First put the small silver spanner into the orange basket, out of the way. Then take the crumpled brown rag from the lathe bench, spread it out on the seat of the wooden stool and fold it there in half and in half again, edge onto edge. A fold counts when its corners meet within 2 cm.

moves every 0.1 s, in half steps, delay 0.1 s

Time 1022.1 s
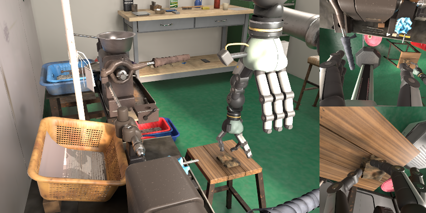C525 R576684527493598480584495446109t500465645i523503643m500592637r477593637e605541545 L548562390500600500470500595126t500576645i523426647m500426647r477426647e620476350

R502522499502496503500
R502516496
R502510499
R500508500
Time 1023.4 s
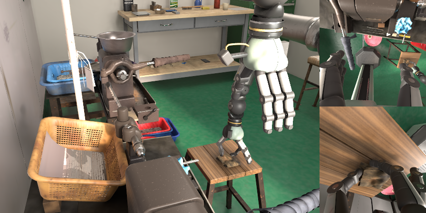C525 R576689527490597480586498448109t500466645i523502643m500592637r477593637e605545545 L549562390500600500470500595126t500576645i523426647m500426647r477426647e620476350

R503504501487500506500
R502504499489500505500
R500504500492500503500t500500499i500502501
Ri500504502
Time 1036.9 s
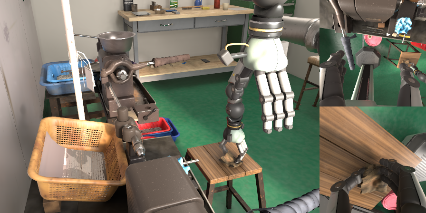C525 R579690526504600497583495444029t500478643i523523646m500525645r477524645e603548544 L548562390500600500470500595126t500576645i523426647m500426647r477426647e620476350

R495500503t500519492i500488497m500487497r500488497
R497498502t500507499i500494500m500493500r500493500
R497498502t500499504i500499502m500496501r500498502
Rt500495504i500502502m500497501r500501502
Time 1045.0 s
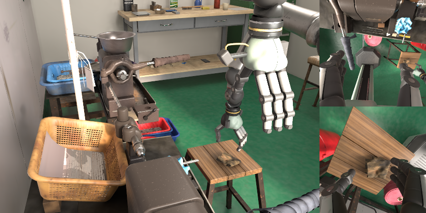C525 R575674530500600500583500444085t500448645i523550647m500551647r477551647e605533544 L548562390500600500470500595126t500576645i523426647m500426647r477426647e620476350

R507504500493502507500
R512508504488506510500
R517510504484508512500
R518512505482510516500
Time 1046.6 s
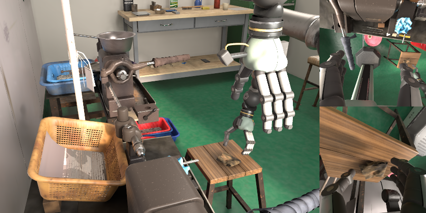C525 R583682532470590468573500431085t500448645i523550647m500551647r477551647e607541545 L548562390500600500470500595126t500576645i523426647m500426647r477426647e620476350

R498494497500518493500
R498488497501528487500
R497484495503540482500
R496482493503548479500
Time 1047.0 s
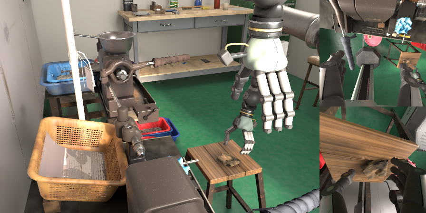C525 R583680532472593475556494417085t500448645i523550647m500551647r477551647e608536545 L548562390500600500470500595126t500576645i523426647m500426647r477426647e620476350

R493482493501552476500
R491480494501554476500
R494482494501556476500
R494482494500558478500e513488501
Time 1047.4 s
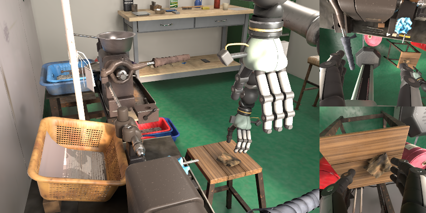C525 R581676531481597486516489402085t500448645i523550647m500551647r477551647e609531544 L548562390500600500470500595126t500576645i523426647m500426647r477426647e620476350

R495486492502558480500
R496488493501558483500
R496490493500558486500
R496492490500558488500
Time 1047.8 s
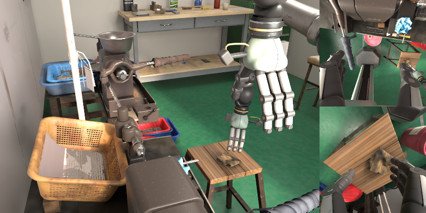C525 R580674529489599493471490405085t500448645i523550647m500551647r477551647e610530545 L548562390500600500470500595126t500576645i523426647m500426647r477426647e620475350

R496496490501560490500
R499496491502562492500
R498496489500560493500
R495498489500560493500
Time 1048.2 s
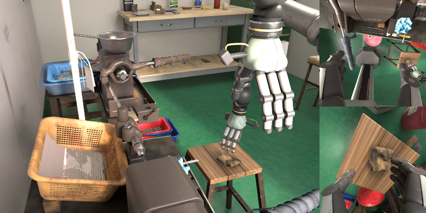C525 R579674528494600497431493428085t500448645i523550647m500551647r477551647e610531545 L548562390500600500470500595126t500576645i523426647m500426647r477426647e620475350

R498498489500560493500
R497498492501562494500
R497500492501560494500
R500502493500560496500
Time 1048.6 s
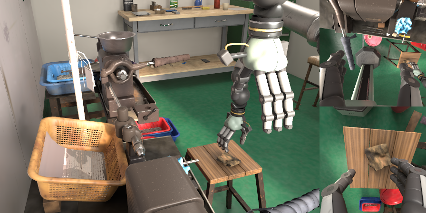C525 R578674526498600500406498466085t500448645i523550647m500551647r477551647e610534545 L548562390500600500470500595126t500576645i523426647m500426647r477426647e620475350

R500502493498560497500
R498502494496560498500
R498504494496560500500
R500506496496560500500
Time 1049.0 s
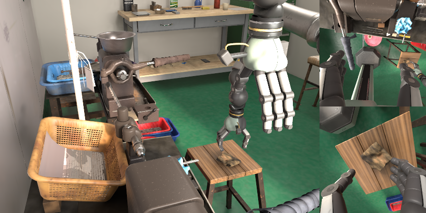C525 R577675524499600498401499511085t500448645i523550647m500551647r477551647e609536545 L548562390500600500470500595126t500576645i523426647m500426647r477426647e620475350

R500506496494560502500
R498506497495560503500
R500506496497560502500
R500504496497554502500
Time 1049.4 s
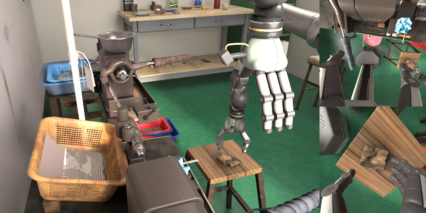C525 R577677524496600495416499554085t500448645i523550647m500551647r477551647e610537545 L548562390500600500470500595126t500576645i523426647m500426647r477426647e620475350

R501504494497546502500
R502502496497534502500
R501500497498522501500
hold
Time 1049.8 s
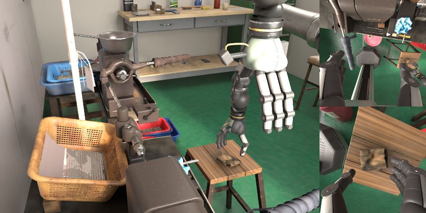C525 R576678523494600495434500575085t500448645i523550647m500551647r477551647e610537546 L548562390500600500470500595126t500576645i523426647m500426647r477426647e620475350

R502500499500502500500
hold
hold
Rt500511500i500508500m500490500r500490500
Rt500523500r500484500
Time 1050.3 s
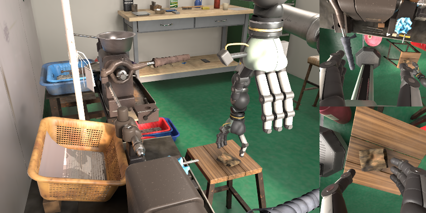C525 R576678523494600495435500576085t500448645i523551647m500551647r477551647e610537546 L548562390500600500470500595126t500576645i523426647m500426647r477426647e620475350

Rt500519502i500508500r500485500
Rt500516502i500505500r500487500
Rt500515501r500491500
Rt500517500
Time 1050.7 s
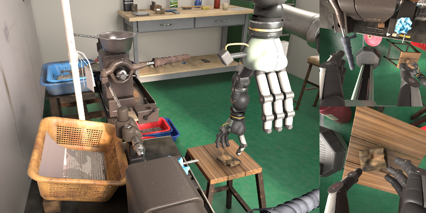C525 R576678523494600495435500576056t500468647i523560647m500541647r477534647e610537546 L548562390500600500470500595126t500576645i523426647m500426647r477426647e620475350

Rt500518498
Rt500516498
hold
hold
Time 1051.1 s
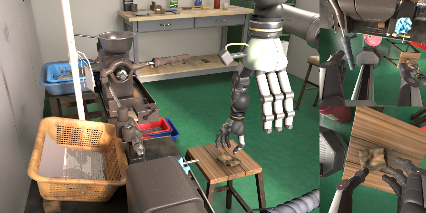C525 R576678523494600495435500576037t500486646i523560647m500541647r477530647e610537546 L548562390500600500470500595126t500576645i523426647m500426647r477426647e620475350

hold
hold
R505506497496500500500
R508514495493498500500
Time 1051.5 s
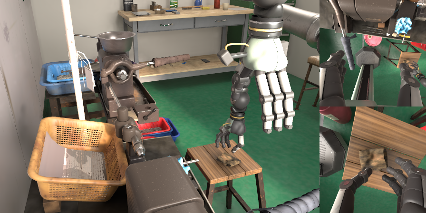C525 R576678523494600495435500576033t500490645i523560647m500541647r477530647e610537546 L548562390500600500470500595126t500576645i523426647m500426647r477426647e620475350

R508520495494498499500
R505522497494500499500
R503520498
R503518498
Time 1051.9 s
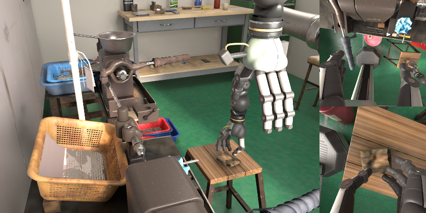C525 R578682522495599490434504575033t500490645i523560647m500541647r477530647e608540546 L548562390500600500470500595126t500576645i523426647m500426647r477426647e620475350

R502516499
R502514499
R503508501
hold
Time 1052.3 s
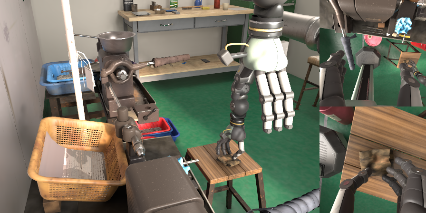C525 R578686522495599489434504575033t500490645i523560647m500541647r477530647e607544545 L548562390500600500470500595126t500576645i523426647m500426647r477426647e620475350

hold
hold
R500500500
R497502502
R497504502
